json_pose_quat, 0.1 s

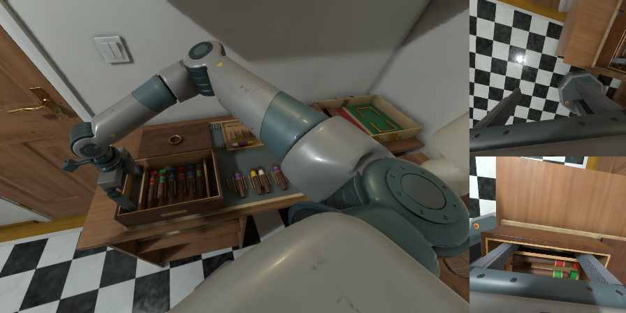R 563 63 880, 0 0 -100, 91 -42 0, 128. L 483 376 1102, 0 0 -100, 0 -100 0, 128. Base. Head -37 50. Camera 117 -44 1434, 51 -38 -77, -60 -80 0
{"right": {"position": [0.563, 0.063, 0.880], "rotation": [0.000, 0.842, 0.539, 0.002], "gripper": 0.128}, "left": {"position": [0.483, 0.376, 1.102], "rotation": [0.000, 1.000, 0.001, 0.000], "gripper": 0.128}, "base": [0.000, 0.000, 0.000], "head": [-0.641, 0.880]}

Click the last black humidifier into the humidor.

{"right": {"position": [0.563, 0.063, 0.888]}, "head": [-0.639, 0.880]}
